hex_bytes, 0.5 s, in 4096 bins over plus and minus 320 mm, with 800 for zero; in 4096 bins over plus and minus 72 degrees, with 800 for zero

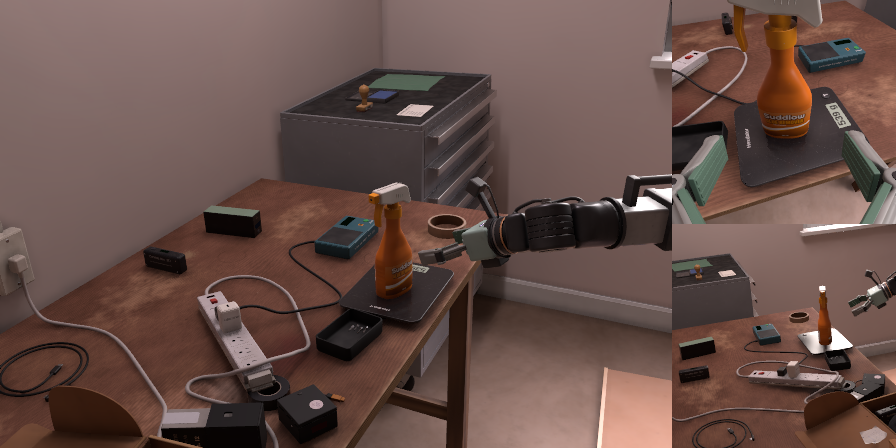R 159 549 1090, -67 42 61, 68 0 74, 96. Base. Camera 694, -2 41 91, 100 5 0

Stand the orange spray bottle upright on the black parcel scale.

8027FF7FA800800800000800800800
